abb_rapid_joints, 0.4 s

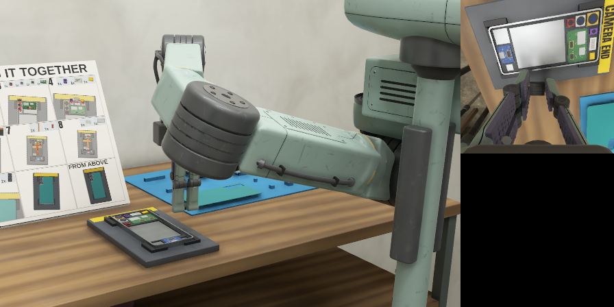R joints -88 105 73 127 68 94 68, 558 126 73, 0 -1 -100, 94 -34 0, 21. Torso joints 618. Base. Camera -332 943 477, 67 -70 -26, -72 -70 3
MoveAbsJ [-88.0,104.7,72.7,127.3,67.6,94.1,67.7], vmax, fine, tool0;
g_MoveTo 21.3;
Set_torso [618.3];
Set_base [0.0,0.0,0.0];

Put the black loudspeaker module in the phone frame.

MoveAbsJ [-98.2,101.9,74.0,126.4,71.1,95.6,71.9], vmax, fine, tool0;
g_MoveTo 17.9;
Set_base [0.1,0.0,0.0];
